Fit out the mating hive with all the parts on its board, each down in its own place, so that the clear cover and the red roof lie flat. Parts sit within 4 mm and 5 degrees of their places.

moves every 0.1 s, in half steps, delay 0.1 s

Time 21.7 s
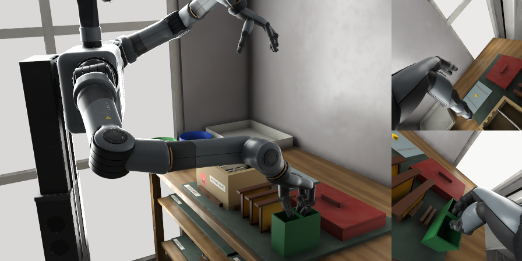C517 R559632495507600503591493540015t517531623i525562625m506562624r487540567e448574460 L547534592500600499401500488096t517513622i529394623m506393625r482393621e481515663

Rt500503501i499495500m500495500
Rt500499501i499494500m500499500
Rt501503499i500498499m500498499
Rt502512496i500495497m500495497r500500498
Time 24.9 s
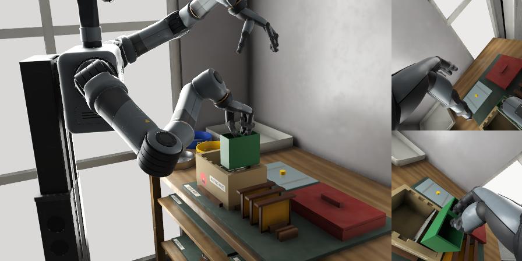C517 R531602571506600503590493543007t517534623i524557624m506557624r486542556e472582478 L547534592500600499401500488096t517513622i529394623m506393625r482393621e481515663

R500512500
R500520500
R500528500
R500546500
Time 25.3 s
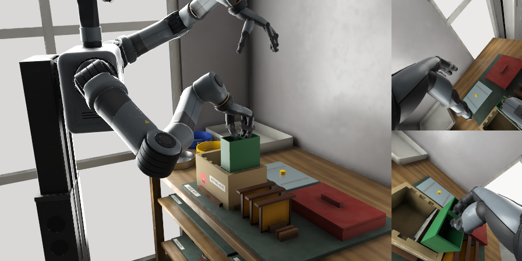C517 R531605571507600502590493544007t517534623i524557624m506557624r486542556e471583478 L547534592500600499401500488096t517513622i529394623m506393625r482393621e481515663

R500564500
R498574500
R498578500
R500568500e482516501
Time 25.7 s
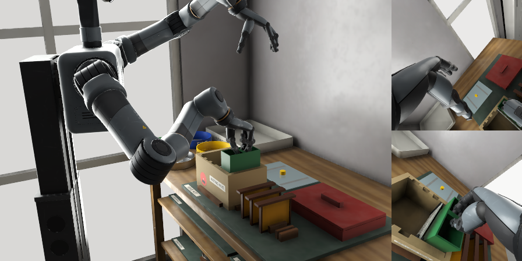C517 R531618571507600502590493544007t517534623i524557624m506557624r486542556e467587478 L547534592500600499401500488096t517513622i529394623m506393625r482393621e481515663

R500554500
R500534500
R498516500
hold
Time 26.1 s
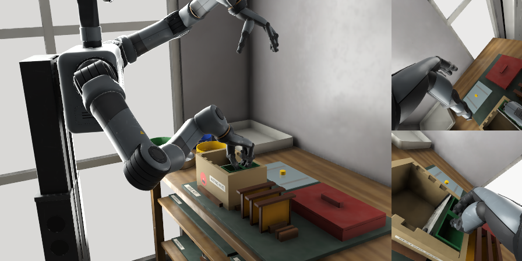C517 R531630571507600502589493544007t517534623i524557624m506557624r486542556e464591479 L547534592500600499401500488096t517513622i529394623m506393625r482393621e481515663

R500500500
R500500500
hold
Rt501515495i499492497m500494497
R500500500t500505498i500497499m500498499
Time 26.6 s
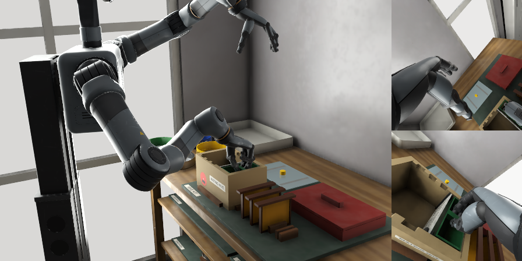C517 R531631571507600502589493544007t517534623i524557624m506557624r486542556e463591479 L547534592500600499401500488096t517513622i529394623m506393625r482393621e481515663

Rt500499500i500501500m500501500
R498500500t500499500m500501500
R498500500t500499500i500502500m500502500
Rt500498500i500502500m500502500
R500496500t500495500i501507500m500507500r500499502
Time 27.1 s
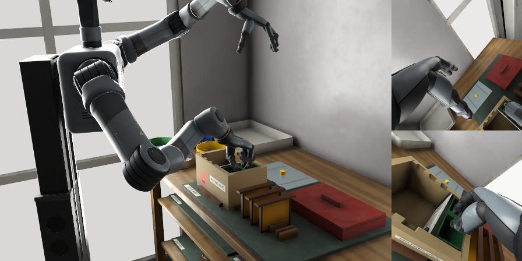C517 R531631571507600502589493544011t516531623i525559625m506559624r486542556e463591479 L547534592500600499401500488096t517513622i529394623m506393625r482393621e481515663

R500480500t501490500i501512500m500511500r500499505
R502462498500498500500t501493500m500510500r500500506
R504458489498484500500r500499506
R505464483500470500500r500499505
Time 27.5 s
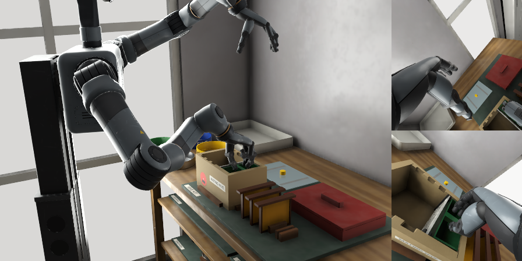C517 R531627571507600502589493544029t517524623i526569625m506568624r487541561e464590478 L547534592500600499401500488096t517513622i529394623m506393625r482393621e481515663

R507476474500460500500r500499504
R508486470500452502500
R512492469500450502500
R512494469502450500500r500500501
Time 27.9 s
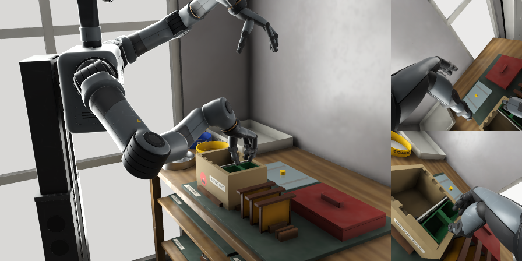C517 R532621566506600504573493568032t517523623i526571625m506571624r487540566e465578470 L547534592500600499401500488096t517513622i529394623m506393625r482393621e481515663

R511496471502450500500
R510500469500450502500
R510502469500450502500
R510502469500450502500
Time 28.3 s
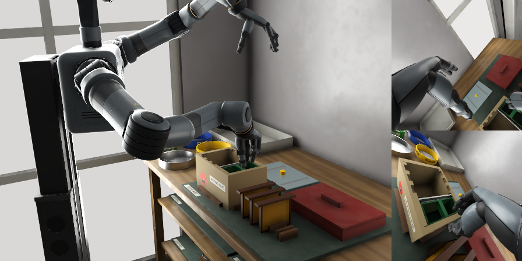C517 R535620559504600506543493590032t517523623i526571625m506571624r487540567e467566466 L547534592500600499401500488096t517513622i529394623m506393625r482393621e481515663

R510504469500450502500
R509506472502448502500
R509508472502448500500
R509512472500448500500
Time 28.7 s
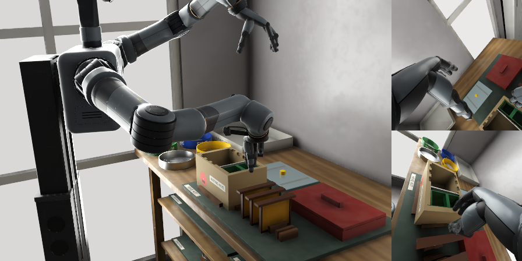C517 R538621552501600507507493599032t517523623i526571625m506571624r487540567e471564468 L547534592500600499401500488096t517513622i529394623m506393625r482393621e481515663

R511518471500450500500
R511524471500452500500
R508532478500462500500
R504534487500476500500
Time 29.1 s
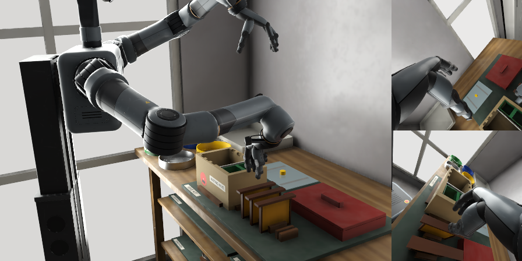C517 R540625546498600508469492595032t517523623i526571625m506571624r487540567e477568475 L547534592500600499401500488096t517513622i529394623m506393625r482393621e481515663

R501522494500490500500
hold
R498500500498500500500
hold
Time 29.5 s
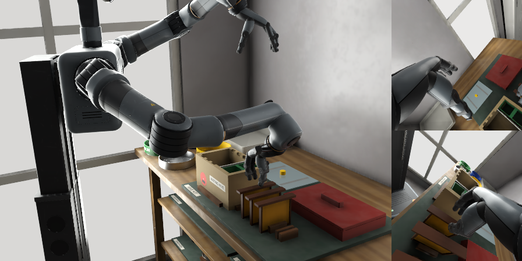C517 R540630544497600508459491591032t517523623i526571625m506571624r487540567e479570478 L547534592500600499401500488096t517513622i529394623m506393625r482393621e481515663

R500502500t500502500i500497500m500497500
R500512498t500504500i500495500m500495500
R500524498
R500526500t500503500i500495500m500495500
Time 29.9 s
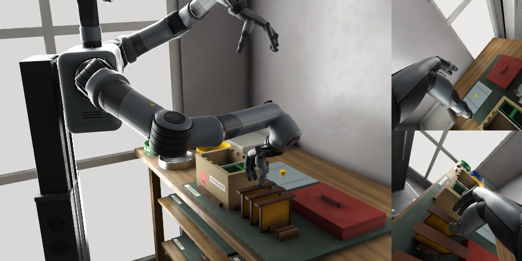C517 R540631544496600507459492591028t517524623i526569625m506568625r487540567e479571478 L547534592500600499401500488096t517513622i529394623m506393625r482393621e481515663

R500520500t500503500i500495500m500495500
R500510500t500503500i500495500m500495500
Rt500503500i500495500m500495500
Rt500499500i500495500m500499500
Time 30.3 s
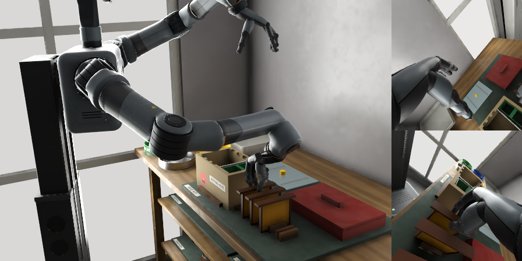C517 R540635544496600507459492591019t517528623i525563625m506563625r487540567e479572479 L547534592500600499401500488096t517513622i529394623m506393625r482393621e481515663

Rt500502499i500499499m500499499
Rt501510498i500497499m500496498r500500498
R500498500t501518495i500494498m500493497r500500497
R500486500500498500500t502519495i499492498m500492497e504488497
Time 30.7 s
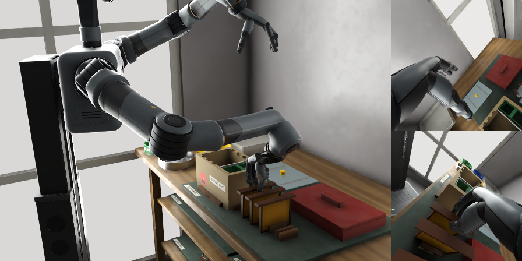C517 R540635544497600507459492591017t517528623i525561624m506561624r487540566e479572479 L547534592500600499401500488096t517513622i529394623m506393625r482393621e481515663

R500468500i499490497m500491496r500500497
R500442500m500490496r500500497
R498420500
R496400509r500500497
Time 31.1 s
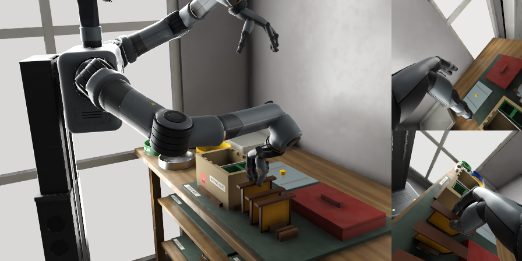C517 R540628544497600507458492591015t517530623i525561625m506561624r487540563e480569478 L547535592500600499401500488096t517513622i529394623m506393625r482393621e481515663

R492392522e506458489
R480400547502500502500e509464496
R471416571505500503500m500492497r500501497e514480508
R462442591507500505500e518494517
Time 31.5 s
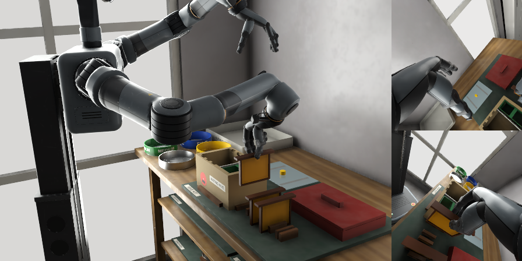C517 R538606549497600508459492591015t517529623i525561625m506560624r487540560e481561475 L547534592500600499401500488096t517513622i529394623m506393625r482393621e481515663

R457462604507500505500e521500523
R456480608507500503500
R454492611507500503500t501517495r500501499
R454502611509500502500
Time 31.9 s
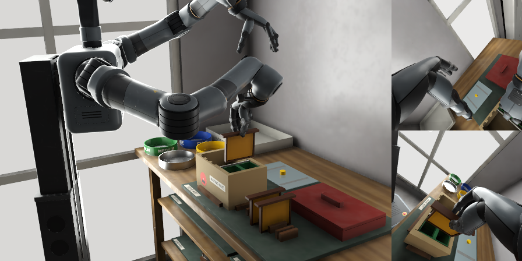C517 R529597571494599512459486590015t517529623i525561625m506561624r487541557e486561480 L547534592500600499401500488096t517513622i529394623m506393625r482393621e481515663

R454510609509500502500
R456516600509500502500
R462520589507500503500e519520545
R472518566e513514534
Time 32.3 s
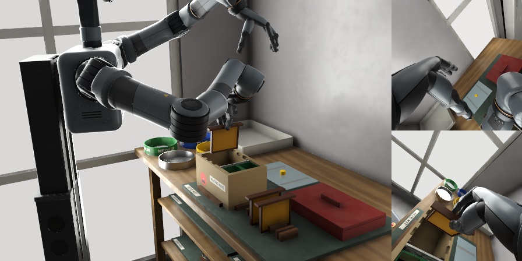C517 R519599595492598517459481589015t517529623i525561625m506561625r486542556e491566491 L547534592500600499401500488096t517513622i529394623m506393625r482393621e481515663

R484516542504502501500e506510521
R493510518
R498504502502500500500
R500500498
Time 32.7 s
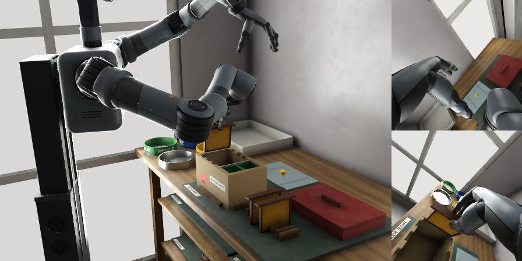C517 R515602605490598520460478589015t517529623i525561625m506561625r486542556e493568496 L547534592500600499401500488096t517513622i529394623m506393625r482393621e481515663

hold
R500500500
R498508500498500498500
R498522500498498498500
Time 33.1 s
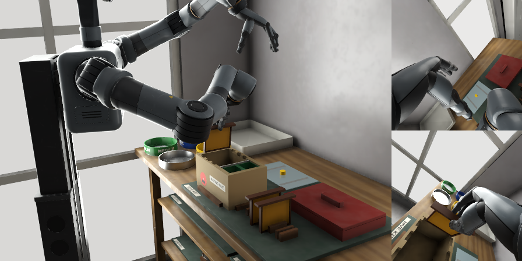C517 R515602605491598520459478589015t517529623i525561625m506561625r486542556e493569496 L547534592500600499401500488096t517513622i529394623m506393625r482393621e481515663

R498546500
R500568500
R500574500
R500572500
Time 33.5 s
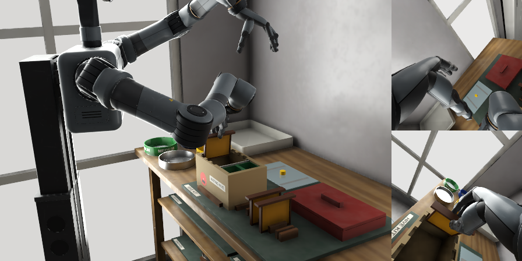C517 R515612605491598519458479589015t517529623i525561625m506561625r486542556e492572497 L547534592500600499401500488096t517513622i529394623m506393625r482393621e481515663

R500560500
R500546500
R498530500
R498518500
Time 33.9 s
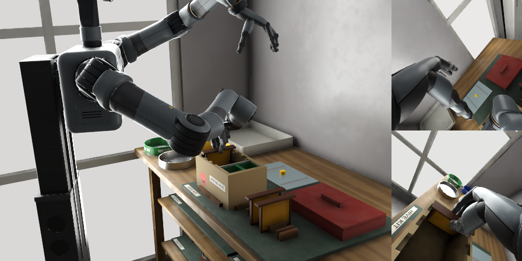C517 R515625605491598519458479589015t517529623i525561625m506561625r486542556e489578499 L547534592500600499401500488096t517513622i529394623m506393625r482393621e481515663

R500512498
R500508498
R500504500498500500500
hold
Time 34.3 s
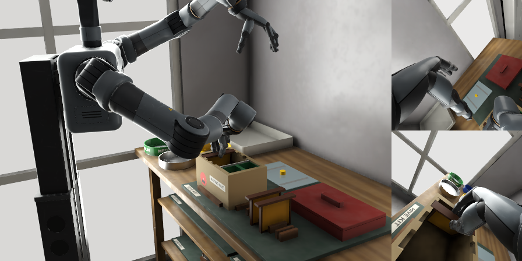C517 R515629605491598519458479589015t517529623i525561625m506561625r486542556e489579499 L547534592500600499401500488096t517513622i529394623m506393625r482393621e481515663

hold
Rt502513496i499493497m500493497
R500502500t501504499i500498499m500498499
Rt500499500i500501500m500501500
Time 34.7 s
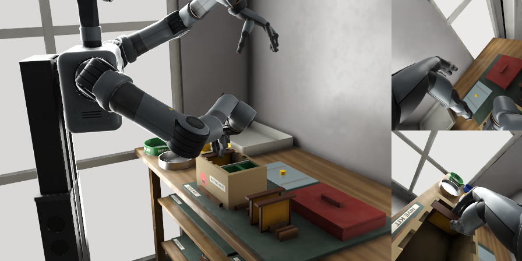C517 R515629605491598518458480589015t517529623i525561625m506561625r486542556e489579499 L547534592500600499401500488096t517513622i529394623m506393625r482393621e481515663

Rt500499500i500501500m500502500
R500500498t500498500i500502500m500502500
R501498496t500498500i500502500m500503500
R501480496t500495500i501507500m500508500r500499502
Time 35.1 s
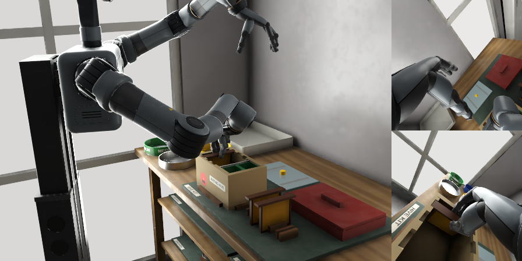C517 R515629605491598518458480589019t517527623i525563625m506562624r486542556e489579499 L547534592500600499401500488096t517513622i529394623m506393625r482393621e481515663

R503458495t500495500i501508500m500510500r500499505e508478488
R510452478t500497500m500507500r500499505
R520458453498500498500i500503500m500502500r500499506
R532470423496500499500r500499505
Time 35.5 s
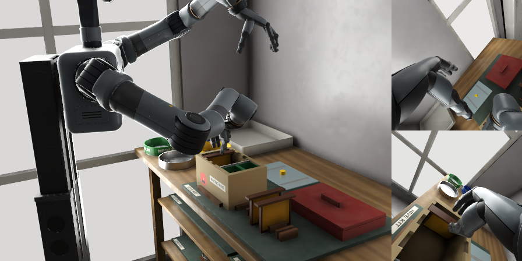C517 R516622602491598518458480589032t517523623i526571625m506572625r487541560e490576497 L547535592500600499401500488096t517513622i529394623m506393625r482393621e481515663

R543484396496500499500r500499505
R549496383496500499500e475474444
R550506380493500497500e476474452
R552512380493500497500e478478459
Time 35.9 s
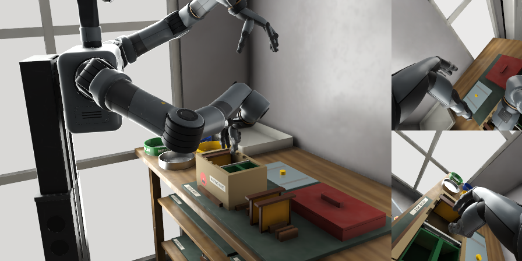C517 R525617582493599515458483589032t517523623i526571625m506571624r487540566e486570486 L547534592500600499401500488096t517513622i529394623m506393625r482393621e481515663

R551516382494500499500
R549520383494500499500
R549524385493502497500
R546530391493502497500
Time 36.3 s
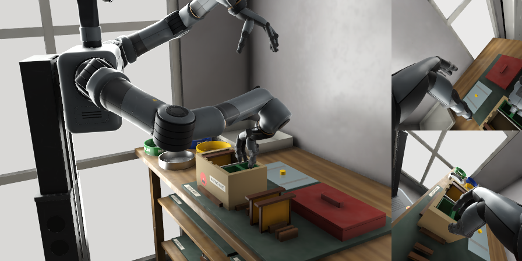C517 R536621555495599511458488590032t517523623i526571625m506571624r487540567e481567478 L547534592500600499401500488096t517513622i529394623m506393625r482393621e481515663

R541532405
R528534434496500499500
R515530462e505502505
R505518485e507496503
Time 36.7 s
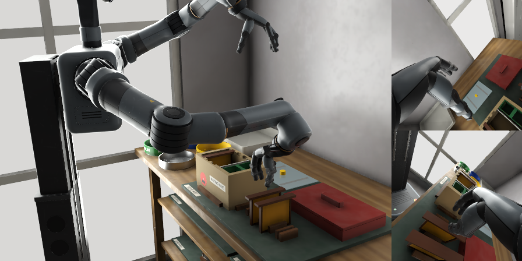C517 R545627534496600508459491591032t517523623i526571625m506571624r487540567e480568477 L547534592500600499401500488096t517513622i529394623m506393625r482393621e481515663

Re502496500
hold
hold
R500512500t500502500i500497500m500497500
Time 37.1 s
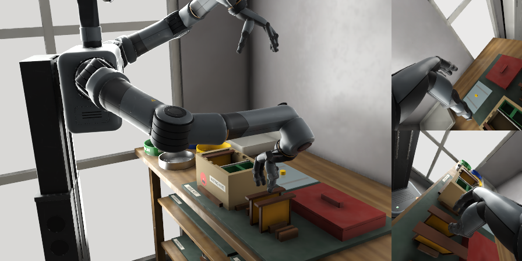C517 R545629533496600507459492591032t517523623i526571625m506571624r487540567e480567477 L547534592500600499401500488096t517513622i529394623m506393625r482393621e481515663

R502524500t500504500i500495500m500495500
R500528500t500504500i500495500
R500522500t500504500i499495500m500495500
Rt500503500i499495500m500495500
